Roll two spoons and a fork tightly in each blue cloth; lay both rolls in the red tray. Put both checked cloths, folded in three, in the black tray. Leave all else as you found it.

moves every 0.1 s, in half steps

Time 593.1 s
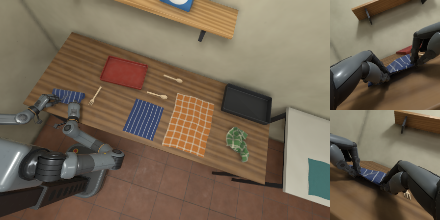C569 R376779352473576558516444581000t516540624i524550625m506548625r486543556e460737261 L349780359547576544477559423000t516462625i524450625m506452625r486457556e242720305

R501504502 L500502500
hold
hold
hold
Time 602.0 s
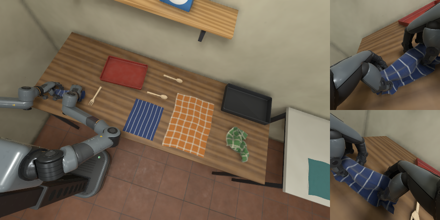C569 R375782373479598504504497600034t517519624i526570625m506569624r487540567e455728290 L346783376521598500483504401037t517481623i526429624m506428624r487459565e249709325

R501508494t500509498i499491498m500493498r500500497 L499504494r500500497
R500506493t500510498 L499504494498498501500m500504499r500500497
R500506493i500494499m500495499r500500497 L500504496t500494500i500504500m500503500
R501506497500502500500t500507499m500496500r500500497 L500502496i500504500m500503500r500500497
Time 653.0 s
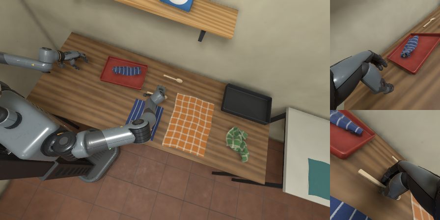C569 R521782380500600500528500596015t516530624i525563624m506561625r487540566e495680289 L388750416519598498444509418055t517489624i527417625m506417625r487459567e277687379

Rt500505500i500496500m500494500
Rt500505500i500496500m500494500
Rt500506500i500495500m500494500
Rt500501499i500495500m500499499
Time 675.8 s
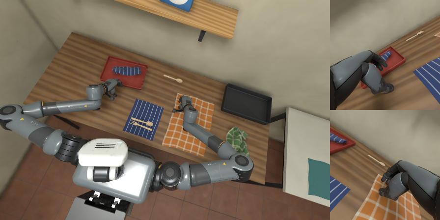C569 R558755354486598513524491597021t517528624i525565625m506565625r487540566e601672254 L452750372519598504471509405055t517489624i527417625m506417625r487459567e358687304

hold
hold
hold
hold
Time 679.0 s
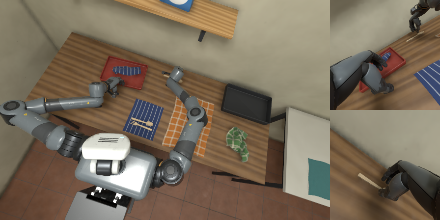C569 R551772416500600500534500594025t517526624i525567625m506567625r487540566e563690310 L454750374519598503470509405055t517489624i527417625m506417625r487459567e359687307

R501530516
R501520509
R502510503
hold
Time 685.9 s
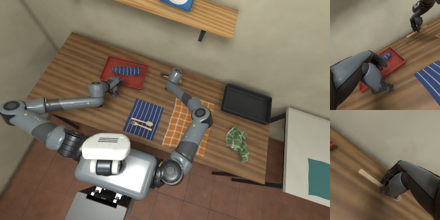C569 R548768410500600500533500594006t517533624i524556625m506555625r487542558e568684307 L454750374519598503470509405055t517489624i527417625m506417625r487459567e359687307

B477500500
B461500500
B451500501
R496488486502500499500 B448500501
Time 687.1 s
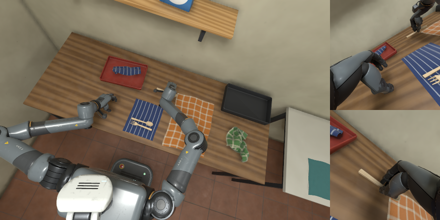C569 R538768381500600500533500594006t517533624i524556625m506555625r487542558e559684278 L445751345519598503470509405055t517489624i527417625m506417625r487459567e349687277

hold
hold
hold
hold
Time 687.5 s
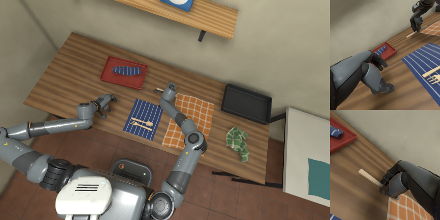C569 R538768381500600500533500594006t517533624i524556625m506555625r487542558e559684277 L445750344519598503470509405055t517489624i527417625m506417625r487459567e349687277

hold
R490498487
R481498477
R472500466500498500500
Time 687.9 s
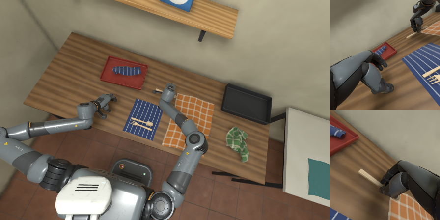C569 R536768378500600500533500594006t517533624i524556625m506555625r487542558e560684277 L445750344519598503470509405055t517489624i527417625m506417625r487459567e349687277

R465500456
R459500450500498500500
R459500450500498500500e514486489
R459500450
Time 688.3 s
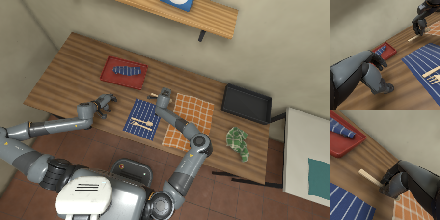C569 R528768368500600501532499595006t517533624i524556625m506555625r487542558e564681274 L445750344519598503470509405055t517489624i527417625m506417625r487459567e349687277

R458500451498498501500
R459500450498498501500
R459500450
R459500450500498500500e507492496
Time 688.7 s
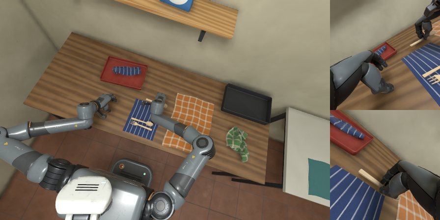C569 R519767358500600500530500595006t517533624i524556625m506555625r487542558e567681272 L445750344519598503470509405055t517489624i527417625m506417625r487459567e349687277

R461500452e501492497
R461502452500498500500
R459502450497498499500
R459496453
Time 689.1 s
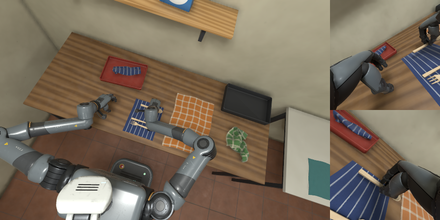C569 R510767347500600500529500596006t517533624i524556625m506555625r487542558e568680271 L445750344519598503470509405055t517489624i527417625m506417625r487459567e349687277

R458500451500498500500
R458500451500496500500e498496504
R459502450
R461510452
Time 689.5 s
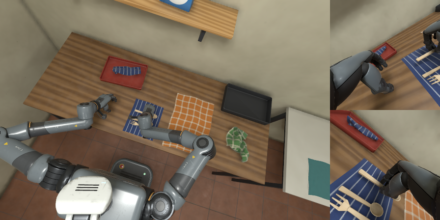C569 R502767338500600501527499596006t517533624i524556625m506555625r487542558e567680272 L445750344519598503470509405055t517489624i527417625m506417625r487459567e349687277

R464520454500496500500
R473526465500494500500
R484532475e493516504
R492530484498496501500
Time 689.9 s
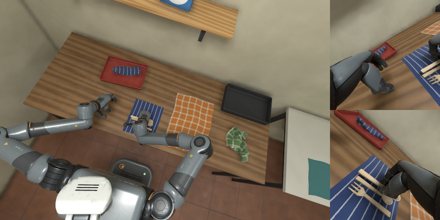C569 R495773329500600500525500597006t517533624i524556625m506555625r487542558e565684273 L445750344519598503470509405055t517489624i527417625m506417625r487459567e349687277

R495520492
R498510497
hold
hold
R500500500500498500500
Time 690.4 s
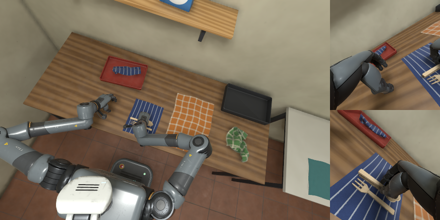C569 R494776327500600500523500597006t517533624i524556625m506555625r487542558e565686273 L445750344519598503470509405055t517489624i527417625m506417625r487459567e349687277

R502502499
R501506497500496500500
R500508496500494500500
R501506497500494500500
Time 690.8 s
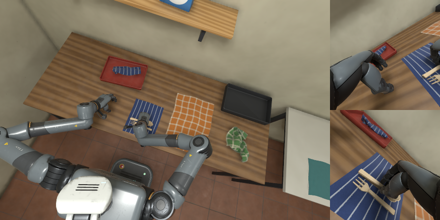C569 R494777327500600500520500598006t517533624i524556625m506555625r487542558e565686273 L445750344519598503470509405055t517489624i527417625m506417625r487459567e349687277

R501506497500494500500
R501508497500494500500
R501508497500496500500
R501506497t500507498i500495498m500496497
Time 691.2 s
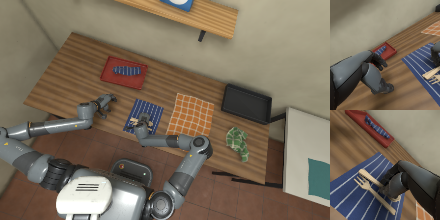C569 R494778326500600500517500599006t517533624i524556625m506555625r487542558e566687273 L445750344519598503470509405055t517489624i527417625m506417625r487459567e349687277

R500506500
R500508500
R500506500
R500504500
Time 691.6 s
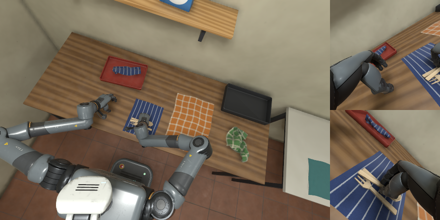C569 R494780326500600500516500599006t516532624i524555625m506554624r487542558e566688273 L445750344519598503470509405055t517489624i527417625m506417625r487459567e349687277

R500502500
hold
hold
Rt501504499i500498499m500499499
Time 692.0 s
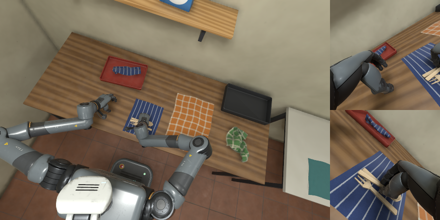C569 R494780326500600500516500599006t516532624i524555625m506554624r487542558e565688273 L445750344519598503470509405055t517489624i527417625m506417625r487459567e349687277

Rt500501500i500499500m500499500
Rt500499500i500501500m500501500
Rt500498500i500502500m500502500
Rt500498500i500503500m500503500
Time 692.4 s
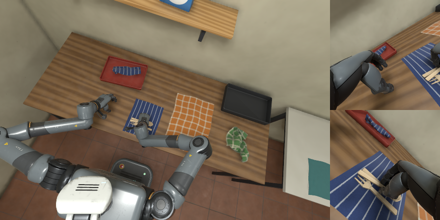C569 R494780326500600500516500599008t516531624i524556625m506555624r487542558e565688273 L445750344519598503470509405055t517489624i527417625m506417625r487459567e349687277

Rt500497500i500503500m500503500
Rt500493500i501510500m500510500r500499503
Rt500496500r500499505
Rt500499500r500498506
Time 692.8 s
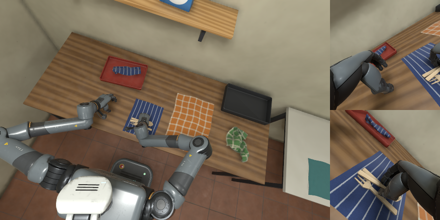C569 R494780326500600500516500599020t516526624i525562625m506562624r487541559e565688273 L445750344519598503470509405055t517489624i527417625m506417625r487459567e349687277

Rm500503501r500499505
Rr500500504
hold
hold
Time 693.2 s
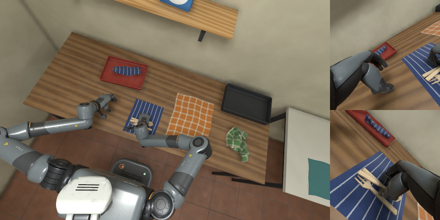C569 R494780326500600500516500599024t517526624i525567625m506567625r487540566e565688273 L445750344519598503470509405055t517489624i527417625m506417625r487459567e349687277

Rr500500501
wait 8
R500494500
R500486500
R502478499
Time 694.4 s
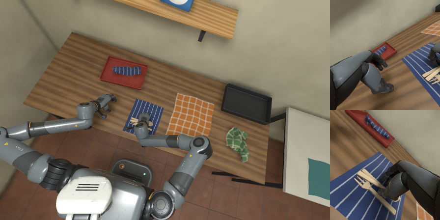C569 R495778326500600500516500599024t517526624i525567625m506567625r487540567e566688272 L445750344519598503470509405055t517489624i527417625m506417625r487459567e349687277

R502474496e505480497
R506474491504500502500e510480494
R512480485508502505500
R518486480509506506500
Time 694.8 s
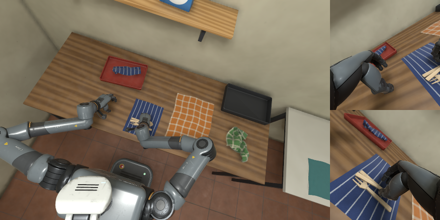C569 R496773324498600504517497598024t517526624i525567625m506567625r487540567e569684270 L444750344519598503470509405055t517489624i527417625m506417625r487459567e349687277

R521488477509506506500
R520492476510506508500
R521494477510506508500
R521494477510506508500
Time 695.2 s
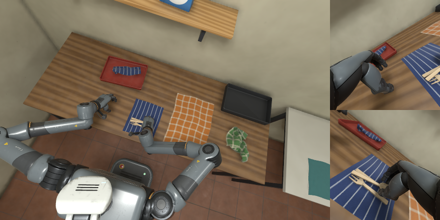C569 R500772320493599510522492597024t517526624i525567625m506567625r487540567e575686264 L445750344519598503470509405055t517489624i527417625m506417625r487459567e349687277

R519492477510506508500
R520492476510506508500
R520492478509506506500e521500473
R518494480509504506500
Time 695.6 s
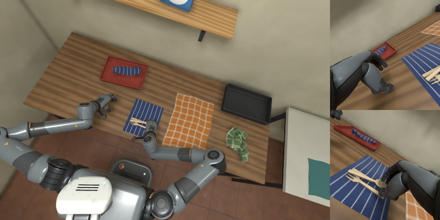C569 R504770315488598518527486595024t517526624i525567625m506567625r487540567e580687257 L445750344519598503470509405055t517489624i527417625m506417625r487459567e349687277

R514494484508504505500
R510498486505504504500
R506500491504502502500
R504500495
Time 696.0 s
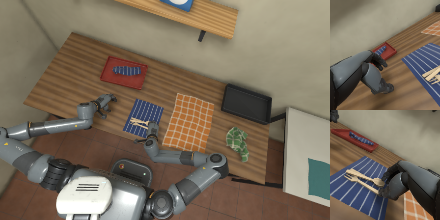C569 R506769313486596522529483594024t517526624i525567625m506567625r487540567e583688253 L445750344519598503470509405055t517489624i527417625m506417625r487459567e349687277

hold
hold
hold
R498500497t500496500i500505500m500504500 L505504492502500499500t500505500i500495500m500495500
R497500492503500501500t500490500i501510500m500510500 L511508484t500511500i501490500m500490500
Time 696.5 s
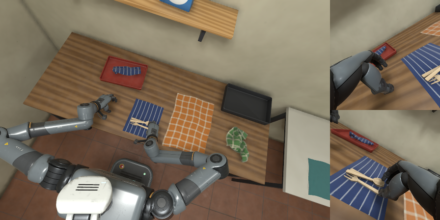C569 R506769312486596523529482594026t516526624i525568625m506568625r487540567e583688253 L445750344519598504470510405057t517490624i527416625m506416625r487459567e349688276

R496502486t500485500i501515500m500515500 L517514475503500498500t500515500i501486500m500486500
R497502483506500501500t500482500i502517500m500517500 L522516467504500495500t500511500
R494504483506500501500t500482500i502518500m500518500 L523518465504500495500
R494504483504500500500t500485500i501515500m500515500 L523520465505500497500
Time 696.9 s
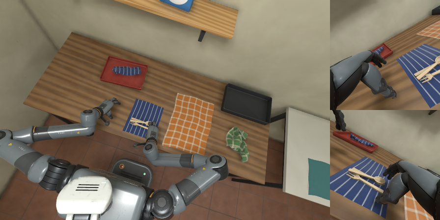C569 R505769309485595526530479593070t516504624i528590625m506590625r487540567e584690251 L450754336522597507470513406085t517504624i528403625m506403625r487459567e349694275

R493504481504500500500t500490499e500508500 L524520466505502497500
R496504482506500501500e499508498 L524520466506502494500
R496504482506500501500 L524520466504500495500
R494504483504500500500 L524520466504500495500
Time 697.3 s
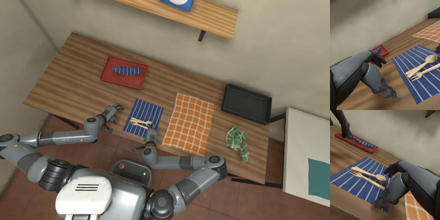C569 R504770305485594530530475592083t516497623i528596625m506596625r487540567e584692251 L455759329525596510470518406085t517504624i528403625m506402625r487459567e350704273

R494502483504500500500 L524518466505500497500
R493502481504498500500 L522520467505500497500
R493504481506498501500 L524520466504500495500
R494504483507500500500 L524520466504500495500
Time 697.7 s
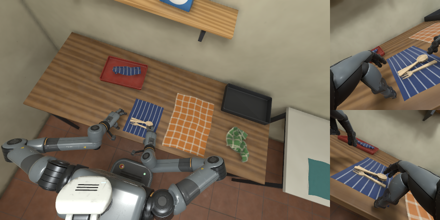C569 R502771301484593534529472592083t516497623i528596625m506596625r487540567e584695250 L461763322528595514470522407085t517504624i528403625m506402625r487459567e352714270

R497506483 L523520465504500495500
R496508482504500500500e495512503 L524520466505502497500
R495510484504500500500 L524520466505502497500
R495512489 L524518466504500495500
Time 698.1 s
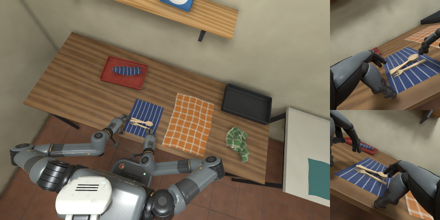C569 R501773298485592537529469590083t516497623i528596625m506596625r487540567e583699251 L466767314531594517470526408085t517504624i528403625m506402625r487459567e355723265

R496516490 L524520466504500495500
R499518491 L522522467504500495500e514530482
R499518494 L517526471505500497500e510524482
R497516495 L512532474503500498500
